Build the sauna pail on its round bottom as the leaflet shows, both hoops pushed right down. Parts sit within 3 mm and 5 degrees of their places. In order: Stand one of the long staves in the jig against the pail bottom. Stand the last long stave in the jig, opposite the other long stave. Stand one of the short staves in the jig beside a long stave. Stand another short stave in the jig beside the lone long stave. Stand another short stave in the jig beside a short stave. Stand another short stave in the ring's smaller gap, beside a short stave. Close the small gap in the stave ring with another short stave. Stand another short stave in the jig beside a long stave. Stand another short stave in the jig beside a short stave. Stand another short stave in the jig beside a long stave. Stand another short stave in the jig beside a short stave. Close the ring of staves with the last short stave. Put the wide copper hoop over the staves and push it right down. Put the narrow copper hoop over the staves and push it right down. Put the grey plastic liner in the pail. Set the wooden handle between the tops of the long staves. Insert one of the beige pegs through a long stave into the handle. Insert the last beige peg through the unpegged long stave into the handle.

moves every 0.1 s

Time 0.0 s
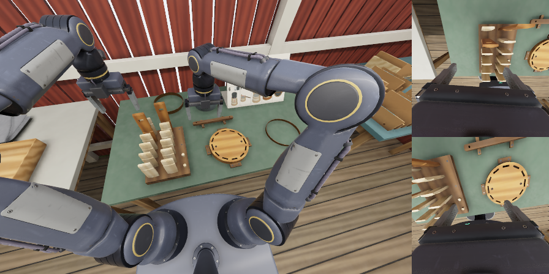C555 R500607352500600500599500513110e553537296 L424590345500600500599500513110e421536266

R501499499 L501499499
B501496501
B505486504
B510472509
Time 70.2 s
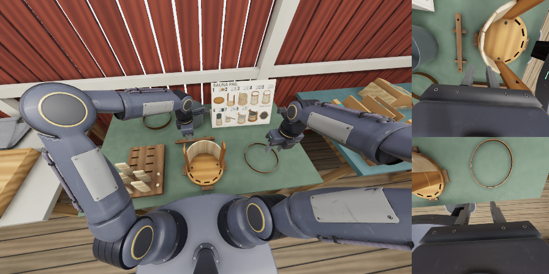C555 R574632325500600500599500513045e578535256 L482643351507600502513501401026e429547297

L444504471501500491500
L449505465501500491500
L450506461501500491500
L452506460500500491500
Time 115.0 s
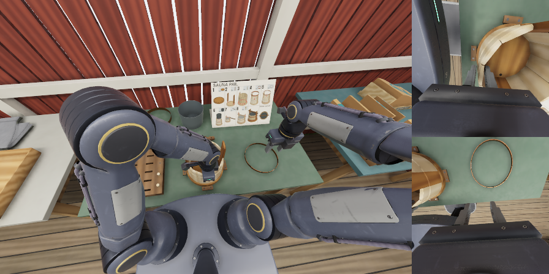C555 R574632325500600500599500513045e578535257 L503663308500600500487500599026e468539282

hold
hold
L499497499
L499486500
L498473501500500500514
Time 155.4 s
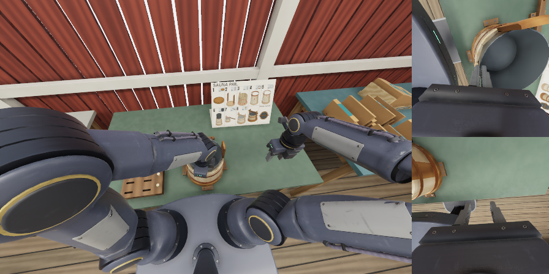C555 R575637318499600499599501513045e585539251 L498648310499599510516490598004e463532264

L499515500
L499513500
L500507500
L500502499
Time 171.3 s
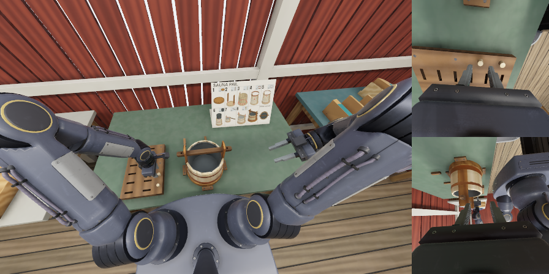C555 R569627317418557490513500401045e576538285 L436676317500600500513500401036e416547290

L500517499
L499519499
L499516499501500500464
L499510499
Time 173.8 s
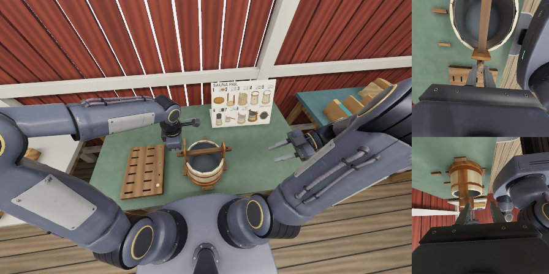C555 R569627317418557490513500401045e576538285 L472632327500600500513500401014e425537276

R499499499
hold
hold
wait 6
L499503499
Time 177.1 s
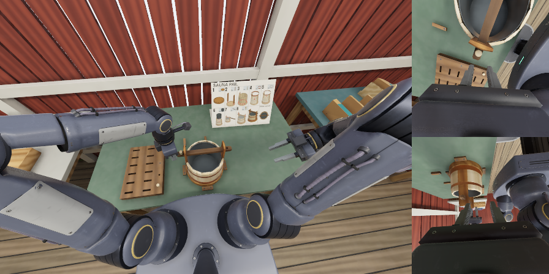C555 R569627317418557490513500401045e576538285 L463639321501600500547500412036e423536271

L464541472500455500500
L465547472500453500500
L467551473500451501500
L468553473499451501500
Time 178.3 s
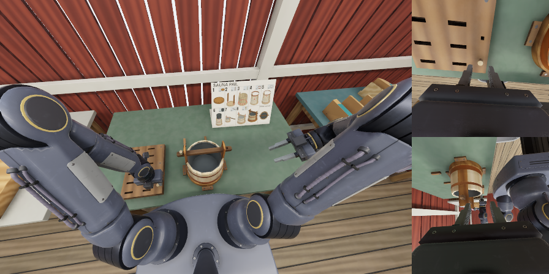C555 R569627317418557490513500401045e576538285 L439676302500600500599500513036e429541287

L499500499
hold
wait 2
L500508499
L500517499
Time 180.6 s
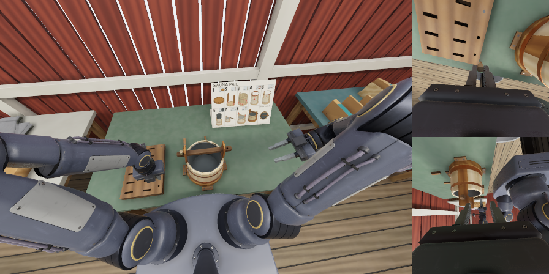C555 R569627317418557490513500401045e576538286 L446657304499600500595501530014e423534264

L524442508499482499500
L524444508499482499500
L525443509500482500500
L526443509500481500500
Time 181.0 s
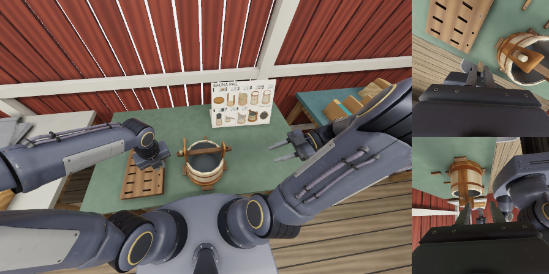C555 R569627317418557490513500401045e576538286 L456632308500600500584500554014e421534250

L529445510499481500500
L536454513499480499500
L545465517500480500500
L553477520500480500500
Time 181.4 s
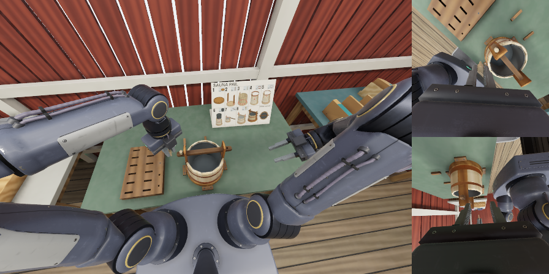C555 R569627317419557490513500401045e576538286 L471611314500600500565500576014e424533255

L558489521500480500500
L559497521500481499500
L559499521501482499500
L559500522501482499500
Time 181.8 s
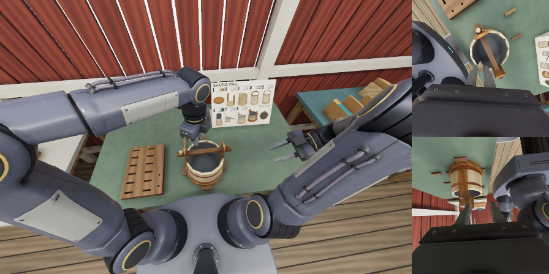C555 R569627317419557490513500401045e576538285 L496608323500600499541501591014e439533272

L560502522501481500500
L557510521501480500500
L552520519501479499500
L539537514501478499500
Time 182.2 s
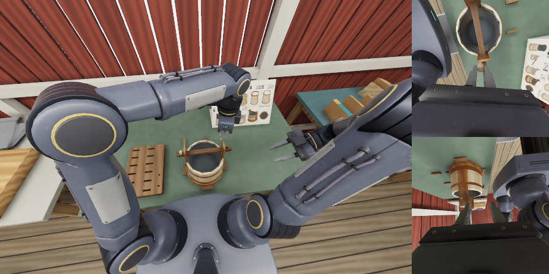C555 R569627317419557490513500401045e576538285 L518611331499600499516501599014e461538285

L523549508501480499500
L511547504501485499500
L502533501501490500500
L499518499
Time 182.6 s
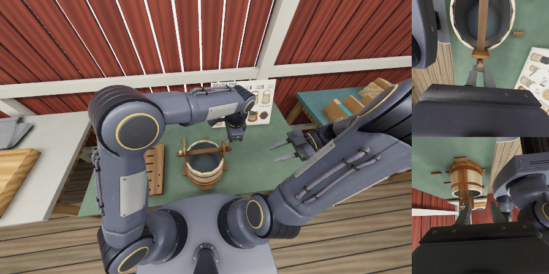C555 R568627317418557490513500401045e576538285 L527630334500600500488500599014e470543289

hold
hold
hold
hold
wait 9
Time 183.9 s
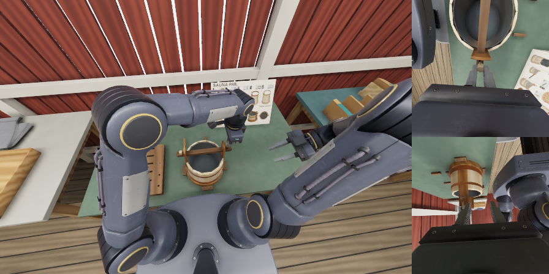C555 R569627317418557490513500401045e576538285 L527632334500600500488500599014e470543289

L499504499500500499500
L499508498
L499510498
L499510499
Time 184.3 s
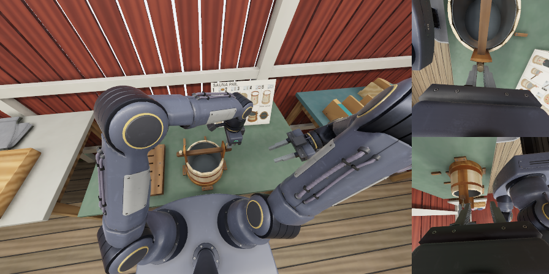C555 R569627317418557490513500401045e576538285 L527635334500600500488500599014e471544290

L499514499
L499515499
L499509499
hold
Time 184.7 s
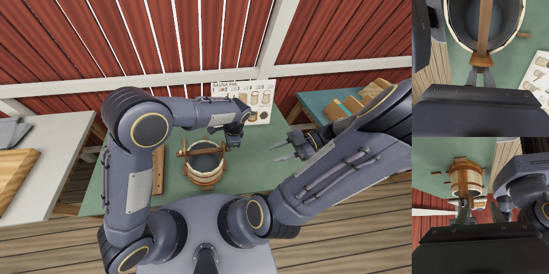C555 R569627317418557490513500401045e576538285 L527640334500600500488500599014e472545291

hold
L499501499500500500514
hold
hold
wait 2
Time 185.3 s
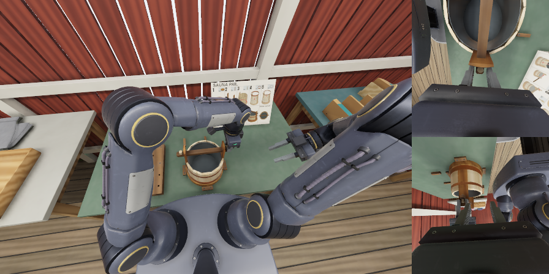C555 R569627317418557490513500401045e576538285 L527641334500600500488500599028e472545292

hold
L500491498
L499479499
L493466499500501500500
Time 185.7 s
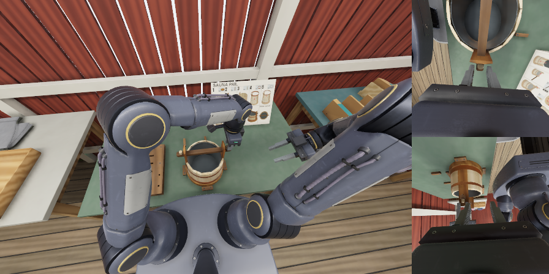C555 R568627317418557490513500401045e576538285 L527635334500600500488500599028e471544290

L482455498500502500500
L467459497500507500517
L452472497500514500500e457487488
L444487496500518500500
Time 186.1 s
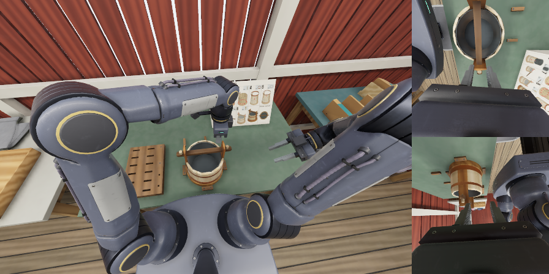C555 R568627317418557490513500401045e576538285 L514621334501600500499500600029e457538284

L440495496500518500500
L439499496500517501500
L440500496500517501500
L440500496499517500500
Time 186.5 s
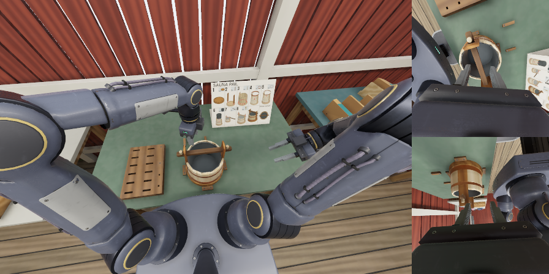C555 R569627317418557490513500401045e576538285 L485620332501600500529500596045e439534276

L438500496499517500500
L439501497500517501500
L438502497500517501500
L439503496500516501500
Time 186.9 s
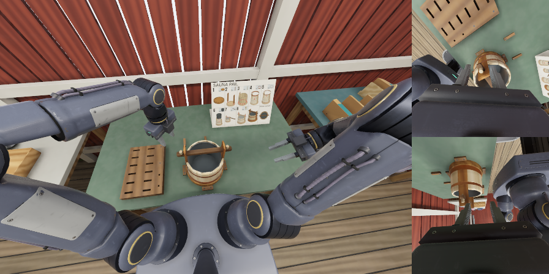C555 R569626317418557490513500401045e576538285 L458620331501600500552500585045e427534267

L438504496500516500500
L448503496500514500500
L461502497500511501500
L478501498500506501500
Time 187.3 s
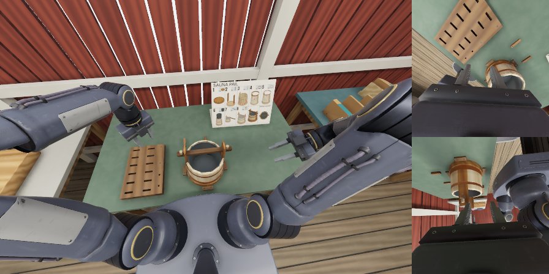C555 R569626317418557490513500401045e576538285 L438622330500600500567500574045e422534259

L490501499
hold
hold
L500499499
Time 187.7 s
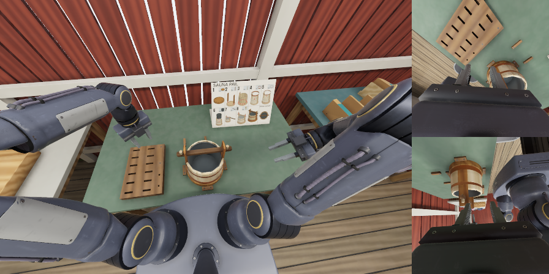C555 R569626317418557490513500401045e576538285 L437622330500600500568500574045e421534259

hold
hold
hold
hold
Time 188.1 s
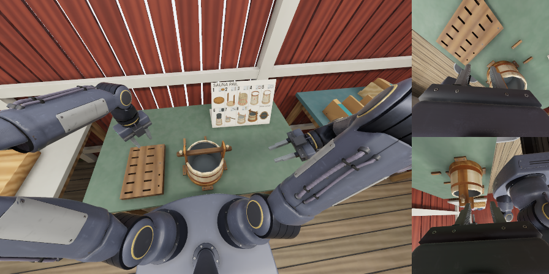C555 R569626317418557490513500401045e576538285 L437622330500600500568500574045e421534259

done
